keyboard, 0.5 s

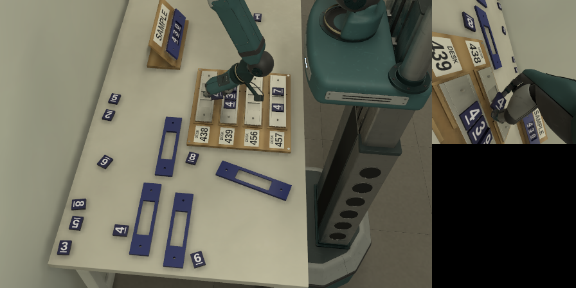R 4 1141 1012, -8 90 42, -98 -1 -17, 23, tips 15 19 124, 15 70 125, 6 44 67. Base. Camera 1989, 0 81 58, 100 0 0

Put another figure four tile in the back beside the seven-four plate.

> d110 f18 s15 k6 e13 l1 x15 thumb 1 1 0 index 1 -2 0 middle 0 1 -2
